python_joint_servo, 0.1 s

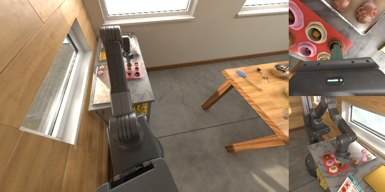R joints 10 69 42 0 68 -128, 740 -191 37, 0 0 -100, 89 46 0, 0. Torso joints 462. Base. Camera -101 -27 692, 52 -21 -83, -37 -93 0
arm.servo_j([0.183, 1.212, 0.733, 0.003, 1.195, -2.231])
arm.gripper.move(0.000)
torso.move(0.462)
base.move(0.000, 0.000, 0.000)

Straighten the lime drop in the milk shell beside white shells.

arm.servo_j([0.184, 1.210, 0.736, 0.004, 1.196, -2.233])
